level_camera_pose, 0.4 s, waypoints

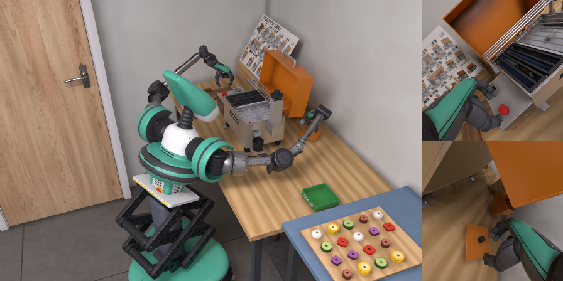R 492 1191 1756, 24 95 19, -29 -12 95, 35, tips 15 22 124, 24 72 125, 6 72 125, -10 40 66, -22 39 60. L 34 1055 2011, 0 100 -3, -99 -1 -15, 41, tips 15 -19 124, 24 -74 126, 7 -75 125, -10 -40 66, -22 -39 60. Base. Camera 1265, -2 58 81, 100 4 0
R623798689524595519471488595035t500500500i500500500m500500500r500500500l500500500 L508764753500600497401499485041t500500500i500500500m500500500r500500500l500500500 B500500500

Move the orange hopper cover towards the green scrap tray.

R622803696527594518471490595035i500499500m500499500r501500500 Li500499500r500500499
